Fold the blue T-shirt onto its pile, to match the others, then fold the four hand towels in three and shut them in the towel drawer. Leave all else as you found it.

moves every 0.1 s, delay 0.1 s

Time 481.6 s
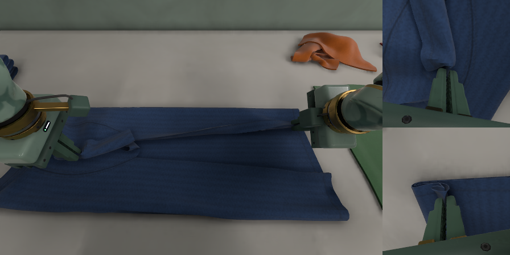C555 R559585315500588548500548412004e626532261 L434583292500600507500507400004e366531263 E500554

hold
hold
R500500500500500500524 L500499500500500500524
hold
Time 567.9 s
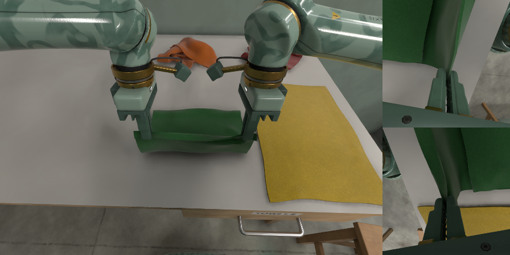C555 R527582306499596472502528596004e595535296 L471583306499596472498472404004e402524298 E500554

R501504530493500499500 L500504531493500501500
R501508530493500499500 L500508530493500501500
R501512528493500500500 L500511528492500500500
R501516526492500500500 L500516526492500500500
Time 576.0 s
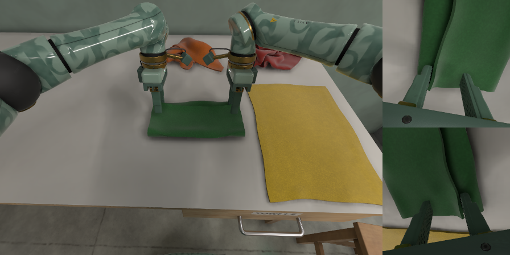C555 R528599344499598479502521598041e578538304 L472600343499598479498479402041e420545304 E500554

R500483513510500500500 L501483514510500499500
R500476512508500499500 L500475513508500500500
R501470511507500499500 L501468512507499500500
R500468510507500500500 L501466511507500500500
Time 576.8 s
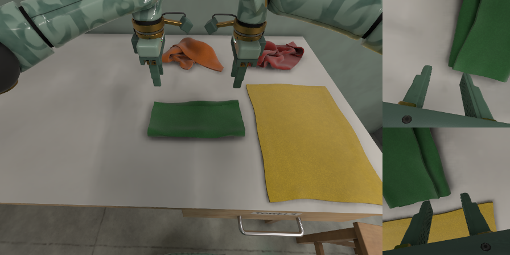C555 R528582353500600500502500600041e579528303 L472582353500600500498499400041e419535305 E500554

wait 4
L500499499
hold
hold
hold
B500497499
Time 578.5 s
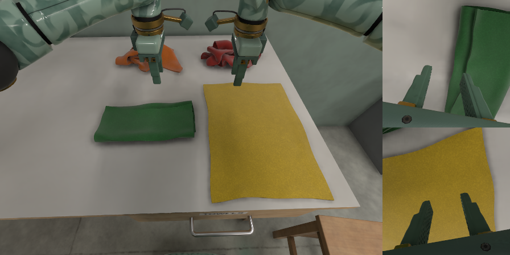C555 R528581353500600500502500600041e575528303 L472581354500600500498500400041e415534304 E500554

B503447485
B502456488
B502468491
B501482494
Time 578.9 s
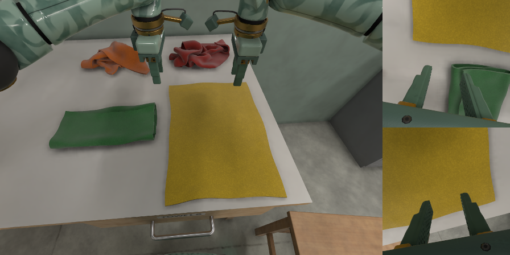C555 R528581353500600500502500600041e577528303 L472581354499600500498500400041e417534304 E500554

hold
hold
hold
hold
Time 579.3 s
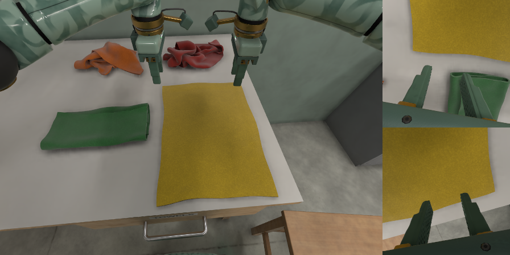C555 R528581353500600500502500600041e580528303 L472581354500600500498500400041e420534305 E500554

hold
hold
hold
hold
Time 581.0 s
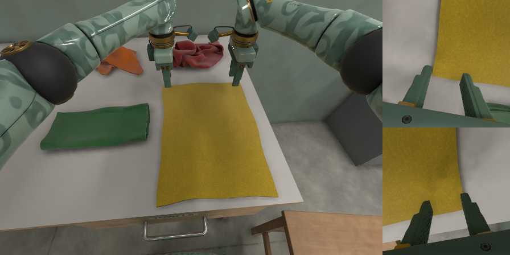C555 R532597372500600500492500600041e562538306 L477597368500600499509499400041e440542306 E500554

hold
hold
hold
hold
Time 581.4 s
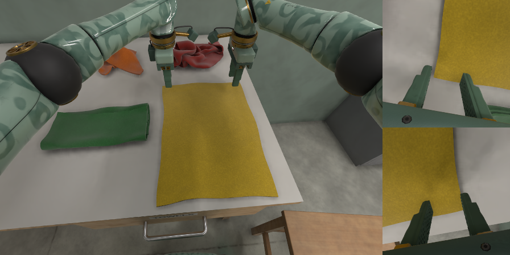C555 R532597372500600500492500600041e563537306 L477597368500600500509500400041e440542306 E500554

hold
R500498500
hold
R500499499 L500500499
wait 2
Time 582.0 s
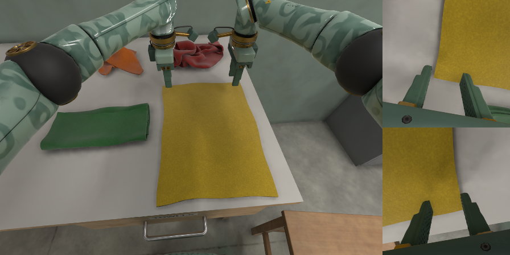C555 R532597372500600500492500600041e563537306 L477597368500600500509500400041e439542306 E500554

R500502499 L500502500
R500505499 L500505500
R500508500 L500509499
R500511500 L500512499
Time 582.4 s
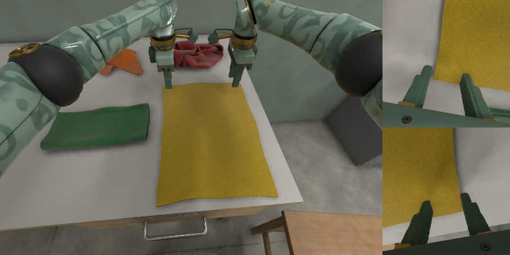C555 R532599372500600500492500600041e563538306 L477599368500600500509500400041e440543306 E500554

R501512499 L500513499
R501512499 L500513499
R501509499 L499510500
R500506499 L500507500
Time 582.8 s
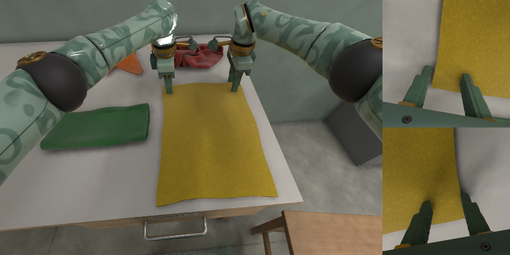C555 R532604372500600500492500600041e562541306 L477605368500600500509500400041e440546305 E500554

R501503499 L500503499
hold
R500503500 L500503500
hold
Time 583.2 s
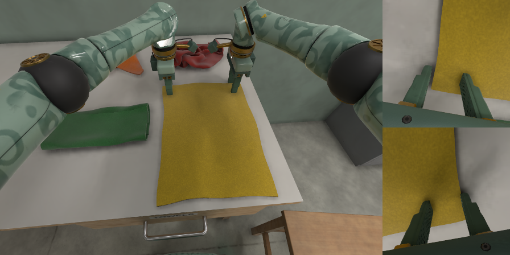C555 R533605372500600501492499600041e562542307 L477606368500600500509500400041e441547306 E500554

hold
R500503500500499500493 L500503500500500500493
hold
R501502500500500500493 L500503500501500500493
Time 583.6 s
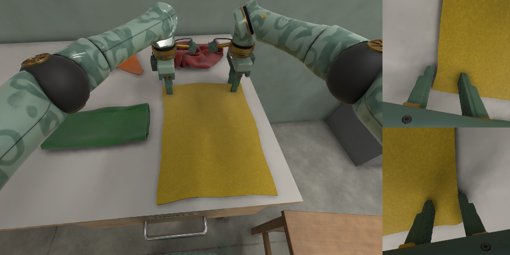C555 R532605372500600500491500600034e562542307 L477606368500600500509499400034e441547306 E500554

hold
R500503500500500500493 L500503501500500501493
hold
R501503500500500500493 L499503501501500500493
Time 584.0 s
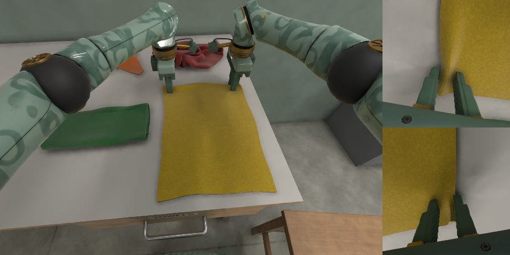C555 R532605372500600500491499600021e562542307 L477606368500600499509499400022e441547306 E500554

hold
R501503500500500500494 L499503500500500500494
hold
R501503501500500499497 L499503501500500501497
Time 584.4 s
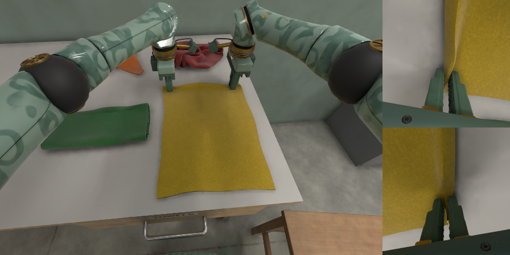C555 R532605372499600501491499600009e562542307 L477606368500600500509500400009e441547306 E500554

hold
R501503500500500500497
L499503500501500500500
L499503500501500500497
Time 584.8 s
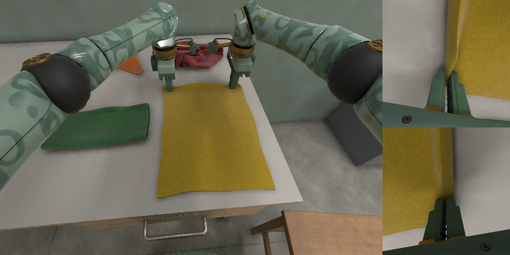C555 R532605372499600501491499600004e562542307 L477606368500600500509500400005e442547306 E500554

hold
hold
R500496498 L499496499501500501500
R501489496502500500500 L499489497503500501500
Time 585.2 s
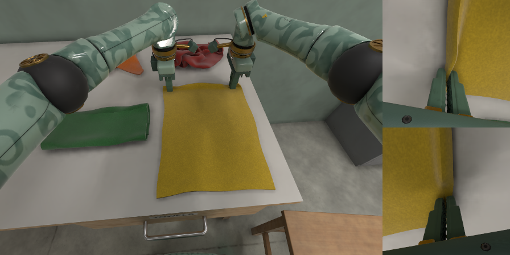C555 R532604372499600501491499600004e563541306 L477605368500600501509501400005e439547305 E500554

R501480494504500500500 L500479494505500500500
R501472491505500500500 L500471490507500500500
R501471489506500500500 L500470487508500501500
R501474486506500501500 L501473485507500501500e475484499
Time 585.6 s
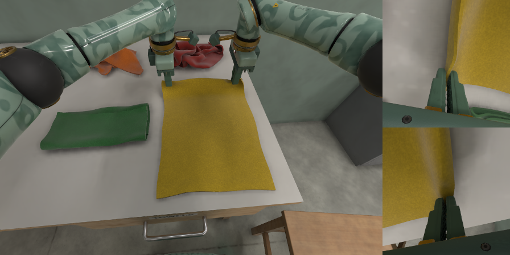C555 R533596369500600507491493599004e571537305 L477596365500600509509509401005e431544306 E500554

R502477481506500501500 L502476482507500501500
R503479477506500501500 L502479477508500501500
R502484473506500500500 L502484473508500501500
R502488472506500500500 L502488472508500501500
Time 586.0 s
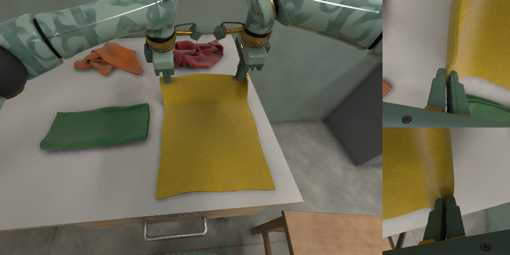C555 R533586359499598518492482598004e587531300 L478586355498597523509523403005e418537304 E500554

R503493471506500501500 L502492471508500501500
R503495470506500501500 L502495471508500501500
R503499470506500500500 L502499470508500501500
R503503470506500500500 L502503470509500501500
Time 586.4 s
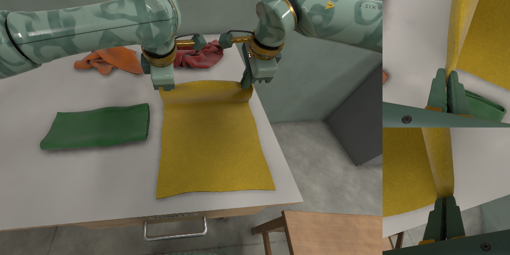C555 R534584348498597526492474596004e595531296 L479584344497594533508533406005e412535303 E500554

R503508471506500501500 L502507471509500501500
R503510472507500501500 L503510473508500501500
R503513474507500500500 L503514475508500501500
R502517477507500500500 L502518477509500501500
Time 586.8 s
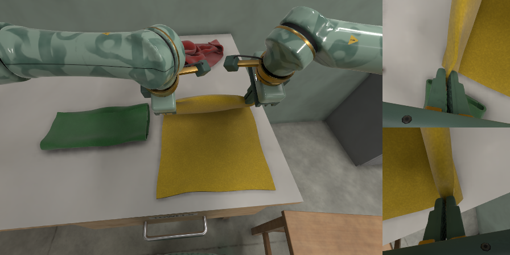C555 R535587336497593536492464593004e603534291 L480588332496589545508545411005e409534302 E500554

R501521481507500501500 L501522481510500501500
R501523485507500501500 L501524485510500501500
R501520490506500500500 L501520490508500501500
R501515494505500500500 L501515494506500501500
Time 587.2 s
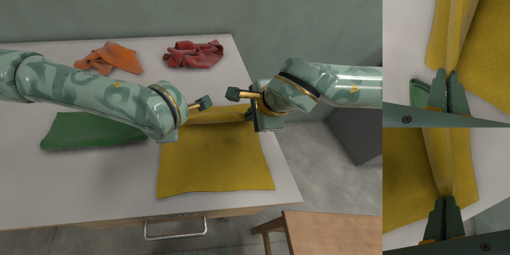C555 R536597329496589545492455589004e608539287 L481597325495582557507557418005e412539303 E500554

R500507497 L500508496
R500502499
R500500499 L500500500501500500500
L500500500
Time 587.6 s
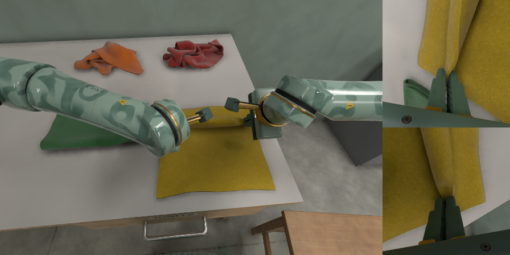C555 R536599328496588547493452588004e608542286 L481600324495580560507560420005e413541303 E500554

hold
R500499500501500500516 L499499500500500500516
hold
hold
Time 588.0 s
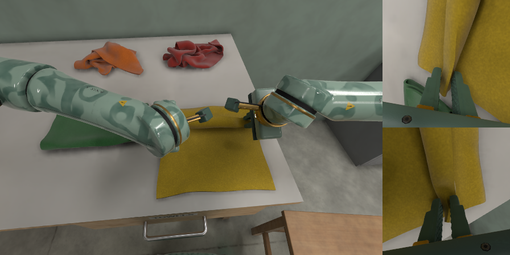C555 R536599328496588548492452587020e608542286 L481600324495580560507561421021e413542303 E500554

R500500499 L501500499500500500497
hold
hold
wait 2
R500500497498500500521 L500499497497500500523
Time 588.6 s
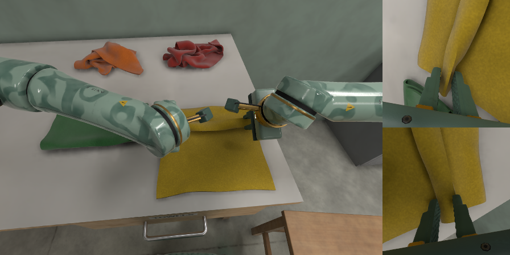C555 R536600328496588548492452587020e608542286 L481600324495580560507560421018e414542303 E500554

R501500494495500500500 L500500494493500499500
R501500490492500499500 L500500490489500499500
R501500487491500499500 L501501487486500499500
R501500486490500499500 L502500486485500499500
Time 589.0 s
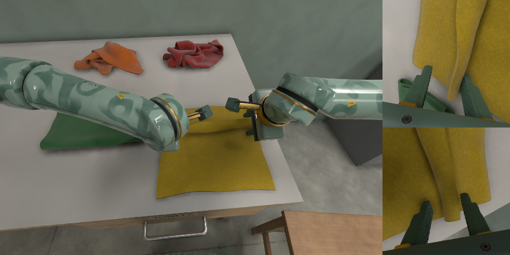C555 R536600326496591542492458590041e608542286 L481600321496585552507553415041e412541303 E500554

R502500484489500499500 L502500484485500499500
R502498481488500499500 L501497482485500498500
R501495479487500499500e499491501 L501495479485500498500
R502491476487500499500 L502492475486500499500
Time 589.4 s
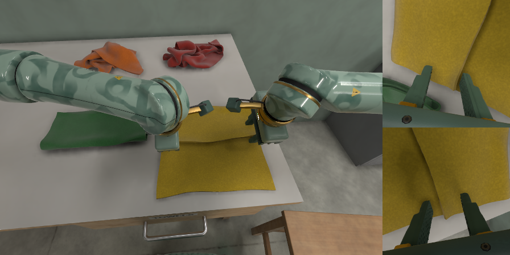C555 R537600319498596527492473596041e608541287 L482600315497595532508532406041e411539302 E500554

R502489473487500499500 L502489472487500499500e500493500
R502487470488500499500 L502486469488500499500e500492500
R501486469489500499500 L501486467489500499500
R502491467491500499500 L501491466492500499500
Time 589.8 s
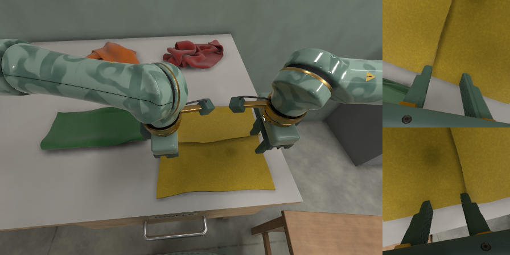C555 R538596308499600509492491599041e608537286 L482596303499599513509513401041e410536302 E500554

R502498466492500499500 L501498465494500500500
R501505466494500499500 L501504466495500500500
R501508468495500499500 L501508468496500500500
R501508473496500499500 L501509474497500500500
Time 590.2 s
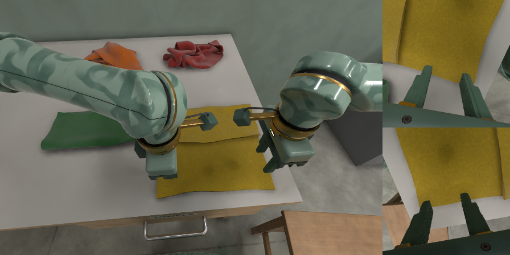C555 R538595294500600498492502600041e610538285 L483595289500600504509504400041e412534303 E500554

R501506480497500500500 L501506481498500500500
R500503489 L501503490
hold
hold
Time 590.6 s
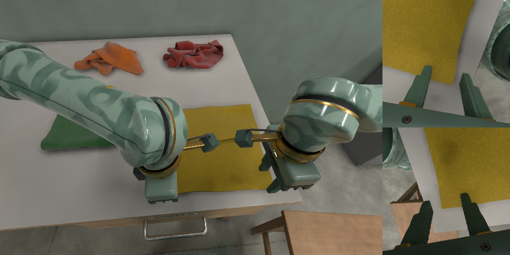C555 R539597285500600493492507599041e610540285 L483598281500600501509501400041e415535304 E500554

R500500500
hold
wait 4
R500502500 L500502500
R500505500501500500500 L500506500
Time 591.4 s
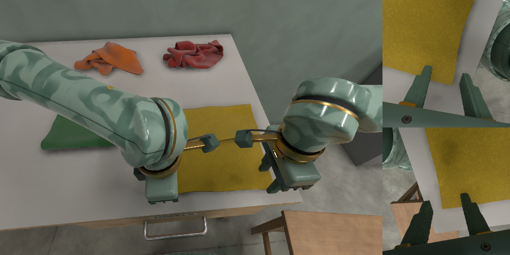C555 R539597285500600493492507599041e610540285 L483598281500600501509501400041e415535304 E500554

R500509499502500500500 L500510500e499513500
R500511499503500500500 L500512500
R500512499504500501500 L500513499
R501512499503500501500 L500512499
